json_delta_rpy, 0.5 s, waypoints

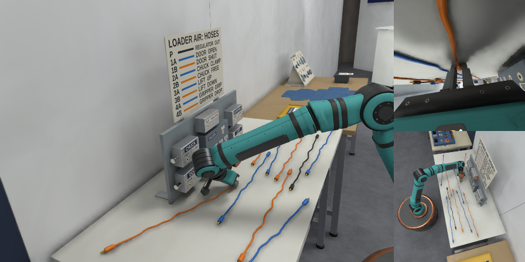R 704 312 17, 3 -71 -71, 100 5 0, 13. Camera 63 1135 650, 66 -66 -36, -73 -68 -8

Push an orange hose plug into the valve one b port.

{"arm": {"position": {"x": 1.1, "y": -1.3, "z": 21.9}, "rotation": {"roll": -0.1, "pitch": 0.2, "yaw": 15.5}, "grip": 0.00}}
